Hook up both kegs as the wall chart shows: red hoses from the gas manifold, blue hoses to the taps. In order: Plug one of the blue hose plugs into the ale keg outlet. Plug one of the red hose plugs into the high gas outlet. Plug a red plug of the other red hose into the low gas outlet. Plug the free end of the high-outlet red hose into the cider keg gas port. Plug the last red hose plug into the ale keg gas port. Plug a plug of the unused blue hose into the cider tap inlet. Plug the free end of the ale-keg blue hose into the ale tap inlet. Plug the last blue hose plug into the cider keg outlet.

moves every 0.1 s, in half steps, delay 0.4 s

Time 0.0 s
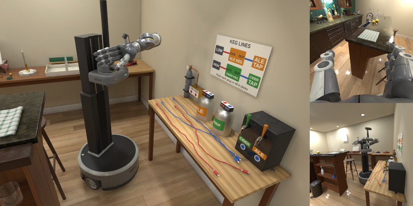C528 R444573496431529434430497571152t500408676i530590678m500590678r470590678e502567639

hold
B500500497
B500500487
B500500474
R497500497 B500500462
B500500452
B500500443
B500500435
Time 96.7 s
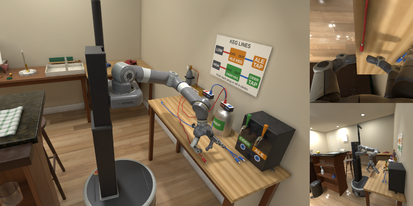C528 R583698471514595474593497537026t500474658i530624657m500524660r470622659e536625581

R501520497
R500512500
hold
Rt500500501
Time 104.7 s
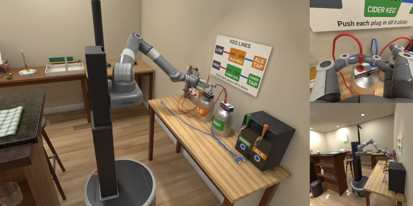C528 R612641601596527506507500400008t500482657i530588679m500513660r470588679e468567621

R502504499i500502499r500502499
R502508499499500498500
R500510500
R500512500497500499500
R499512498497500499500
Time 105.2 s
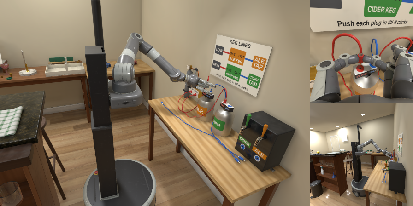C528 R612641601596527506507500400008t500482657i530593677m500513660r470593677e468567621

R500512500499500498500
R500510500499500498500
R500510500
R500512500499500498500
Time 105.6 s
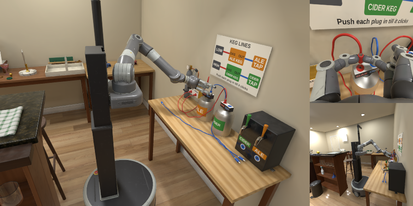C528 R613643601596526506507499400008t500482657i530594676m500513660r470594676e468570622

R502512499
R500510500
R500508500
R500508500
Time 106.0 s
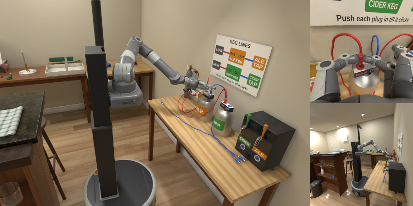C528 R613645601597525506507498400008t500482657i530594676m500513660r470594676e468574623

R500508500
R502508499
R502510499t500511493m500481488
R500510500t500514492m500478486
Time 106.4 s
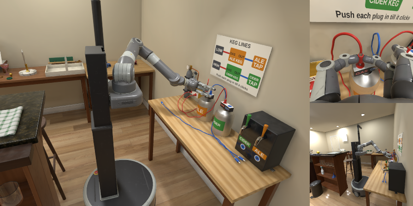C528 R613648601597524506507497400008t500482657i530594676m500513660r470594676e468576624

Rt500516490m500475483
Rt500518489m500472480
Rt500520487m500469477
Rm500468476
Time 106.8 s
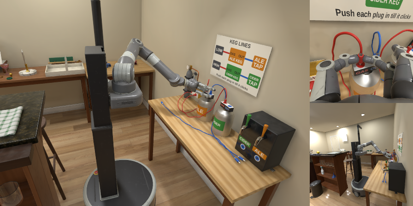C528 R613649601597524506507498400008t500482657i530594676m500513660r470594676e468577624

hold
R499506498
R499510498e497514503
R499514498
R499518498
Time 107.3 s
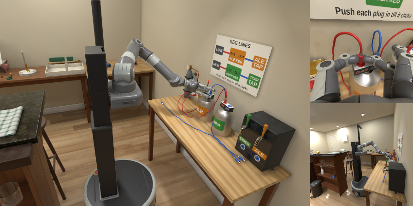C528 R613650601597524506507498400007t500482657i530594676m500513660r470594676e468578624

R497520499
R497524499
R498524501
R497524499
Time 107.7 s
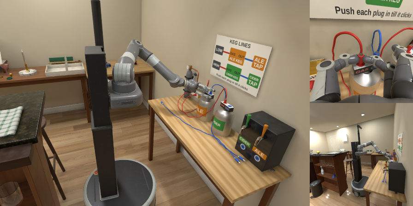C528 R613650601597524506507498400007t500482657i530594676m500513659r470594676e468580625

R497526499
hold
R498518501
R500506500
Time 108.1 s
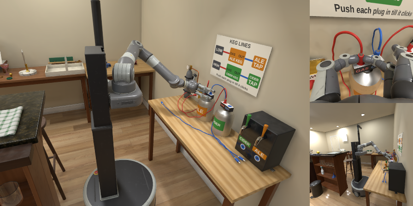C528 R613652601597523506507498400007t500482657i530594676m500513660r470594676e468581625

R500502500
hold
hold
Rt500515491m500476484
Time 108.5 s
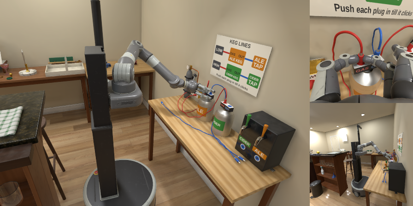C528 R613652601597524506507498400007t500482657i530594676m500513660r470594676e469581625

Rt500504498m500492496
R500502500t500499500m500500501
Rt500498500m500502500
Rt500497500m500503500
Rt500496500i500502499m500504500r500502499
Rt500492501i500515492m500509500r500514493
Rt500494501i500520489r500517491
Rt500497501i500517490m500505500r500521488
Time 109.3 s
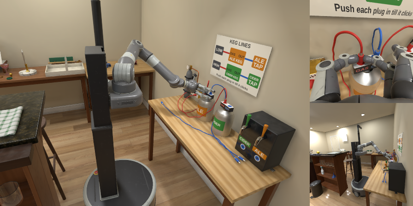C528 R612652601597524506507498400010t500481657i530594676m500514660r470594676e468580625

Ri500514490m500501500r500517488
Rt500501500i500512491r500512490
hold
R497498499i500505496r500503497
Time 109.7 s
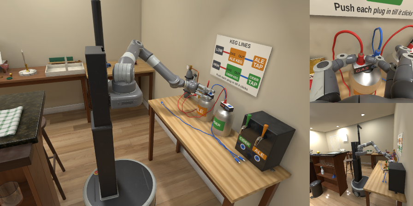C528 R613652601597524506507498400024t500475658i530606670m500522660r470605671e468580625

R496496499i500502498r500503498
R491494499
R480490497r500505496
R469486496r500505495e470484500
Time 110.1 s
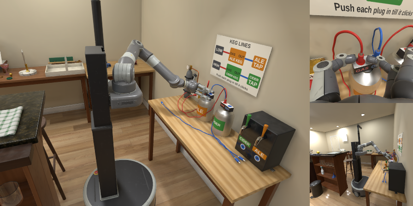C528 R613652601597524506507498400026t500474658i530621660m500523660r470618663e468580625

R461484491499500504500e468468494
R456484484499500509500r500503497e474450488
R460484472498500513500r500503497e492424477
R467488463497498520500r500503497e515402465
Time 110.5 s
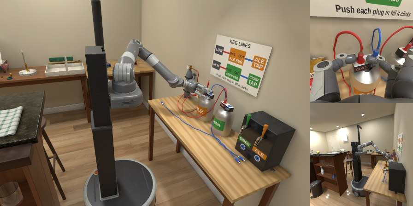C528 R610650601597524506507498400025t500475658i530624657m500523660r470621661e466578625

R479496452496498529500r500503497e541386449
R487500445495498534500r500503497e558376432
R492502441494498536500r500503497
R494502441493498539500r500503497
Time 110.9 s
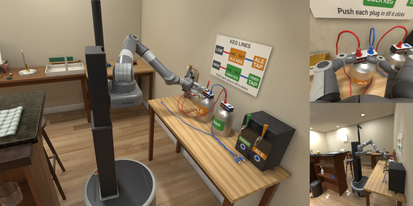C528 R601647597595530506507497400025t500475658i530625657m500523660r470620661e461567622

R494502441493498539500r500507494
R494502443494498536500
R496500453496498531500r500508493
R498498460497498527500r500503497e543446402
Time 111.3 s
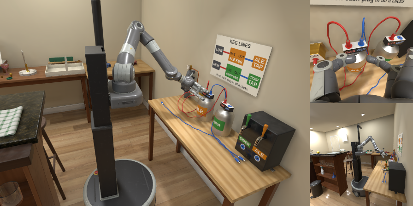C528 R597647586586551505509495401025t500475658i530625657m500523660r470618663e472543608

R497500463496500525500e539456407
R499504467497500520500e536466412
R501504468497498514500e534476422
R500506470498498511500e532480429
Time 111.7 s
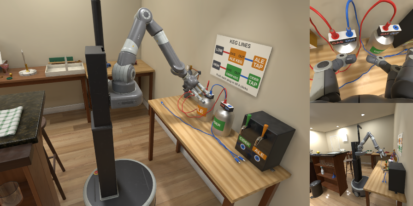C528 R595649575572570504512493401025t500475658i530625657m500523660r470623658e485523585

R498506471498498513500e531484432
R502510465498498511500e531490432
R507516449499496509500e538496429
R510522439500494506500e542500434
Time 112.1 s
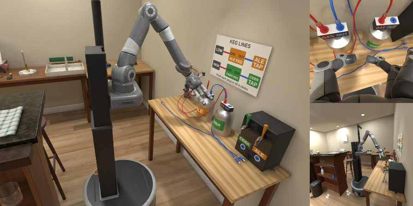C528 R594649567560580502514493401025t500475658i530625657m500523660r470625657e492516568

R513532429499494503500e545510454
R520544419499492498500e551524475
R523548411501492496500e557534488
R524548406502492493500e560538489
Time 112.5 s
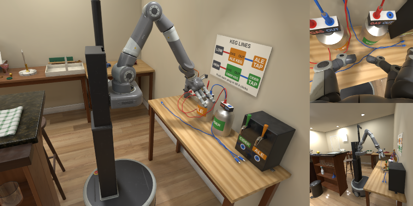C528 R595652558553585502516492402025t500475658i530625657m500523660r470625657e499514554

R524546406501490491500e564542483
R524548408500492489500e565548474
R526548408501492491500e566552466
R526548406499492492500e563554456
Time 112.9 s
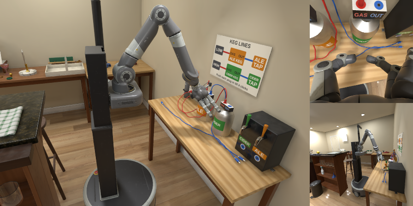C528 R598659543553585504521491403025t500475658i530625657m500523660r470625657e510519547

R524548406499492492500e560556449
R524548408500492489500e556560444
R524546408500492489500e550564437
R524548408501492491500e544566433
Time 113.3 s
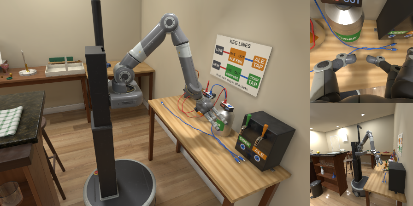C528 R605671520558581509528490405025t500475658i530625657m500523660r470625657e525529541

R524548406499492492500e538568429
R526548408499492492500e531570427
R526546412501492491500e525572429
R527546416501492491500
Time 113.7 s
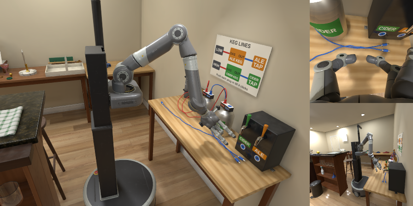C528 R610682500562577513534488407025t500475658i530625657m500523660r470625657e537542528

R530546430499494492500
R532544448500496494500
R533536469499496496500
R531528485499498496500
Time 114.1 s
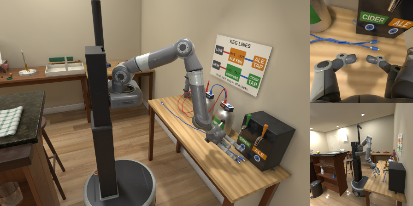C528 R616692479566573518540487409025t500475658i530625657m500523660r470625657e544558512

R525518498
R517512505
R510504505
hold
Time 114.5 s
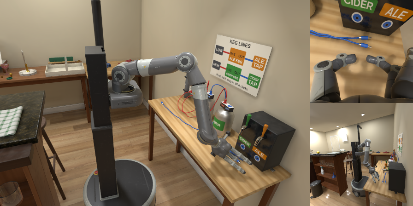C528 R623702467567571521543485411025t500475658i530625657m500523660r470625657e547572501

R500500500
hold
Rt500502500m500498500
R505500502t500505500m500495500
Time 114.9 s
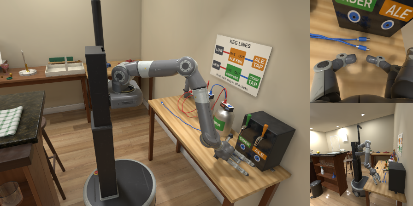C528 R627705467568570521543484411025t500475658i530625657m500523660r470625657e548576500

R516500503501500497500m500495500
R529502504502500493500t500504500m500495500e504518501
R542504504503498490500t500499500m500499500e506530498
R546504509503498490500t500505497i500496503m500490495r500496503
R544504510501500491500t500502500i500500501m500499500r500500501
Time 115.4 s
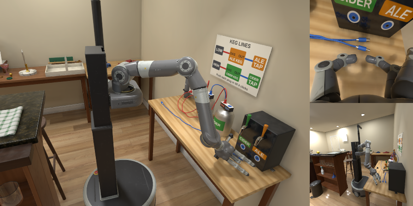C528 R628705467569570521543484411020t500477658i530625657m500520660r470625657e548576500

R538504510500500494500t500506497i500497502m500490495r500497502
R531508510t500500501i500501499m500504502r500501499
R522510507i500502498r500502498
R510514505i500503498r500503498
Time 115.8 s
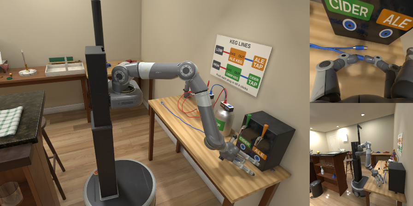C528 R636706469572566523543484411014t500479657i530624658m500516659r470624657e549582500

R503514501
R496514499
R486510497
R477508495499500503500
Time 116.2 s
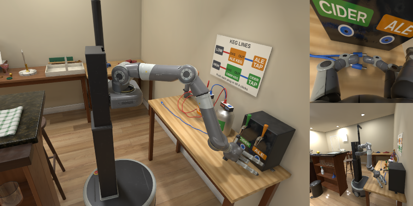C528 R643708471573564523543483411010t500482657i530623658m500515659r470623658e550587500

R469506496499498503500
R466504500498496505500
R461504499498496505500t500499501
R459504498498494505500
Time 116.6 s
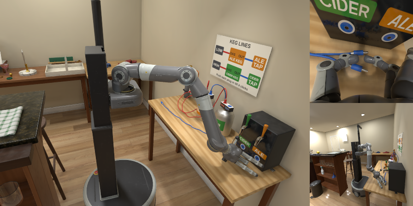C528 R642710470573564523543482411012t500482657i530625657m500517660r470625657e550588499

R456504497497492503500e497488499
R454504495499492503500e497490499
R454504497499490503500
R454504495499490503500
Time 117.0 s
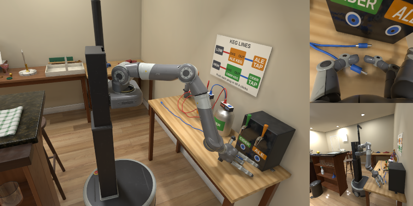C528 R634710470571566524546483413011t500482657i530625657m500517660r470625657e549585499

R454504495501490502500
R454504495501490502500t500498501
R454504497499490503500
R454504497499490503500
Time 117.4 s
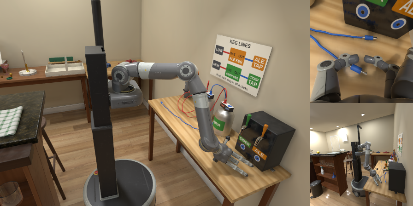C528 R625710470568568528551483416011t500482658i530625657m500517660r470625657e548582499

R461504497500492500500
R471504498500494500500
R485504499
hold
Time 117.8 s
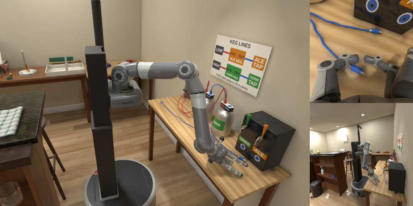C528 R617711469565569531556484419011t500482658i530625657m500517660r470625657e547580496

R496504499500498500500t500498501
hold
hold
hold
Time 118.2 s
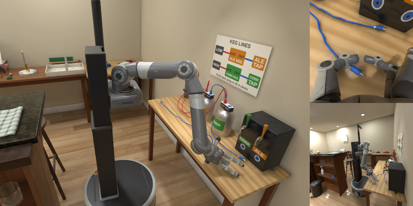C528 R611711469563570534560484421012t500482658i530625657m500517660r470625657e546579494

hold
R489502500
R480504499500498500500
R469504496500496500500
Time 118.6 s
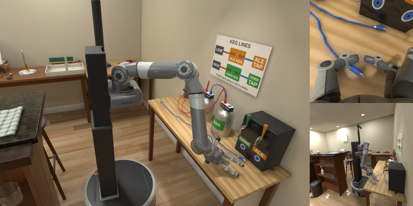C528 R611711469563570534560485422012t500481658i530625657m500517660r470625657e546579494

R462504495e498500494
R466496495499498498500
R482488498
R516480498502504493500
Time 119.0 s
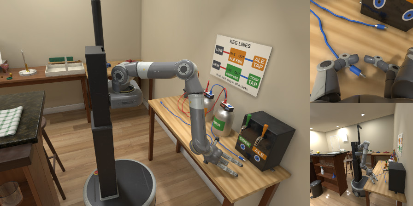C528 R609711469563570535560485422012t500481658i530625657m500517660r470625657e546579493

R551478501504512488500t500500499
R579486501507520483500t500501499
R594492502509524478500
R598496501508526476500e505534496
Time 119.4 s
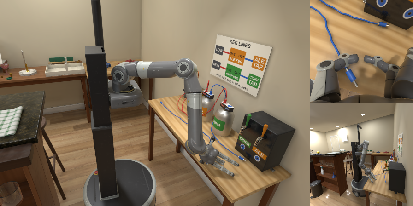C528 R603710468562570535561484423013t500480658i530625657m500517660r470625657e545577492

R596496501509526478500e508536504
R584498510507522483500e509532507
R571500513503518486500e510530511
R557500518502512489500e510524516
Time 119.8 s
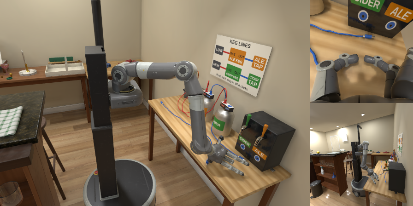C528 R619706468575560530549482415013t500481658i530625657m500517660r470625657e544579490

R547504519502508493500e509520518
R540504517
R533506516
R528504513499502498500
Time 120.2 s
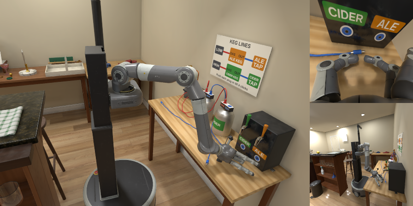C528 R639705470586547519531481407012t500481658i530625657m500517660r470625657e546586492

R521508512
R515512507
R508512504
R497510499
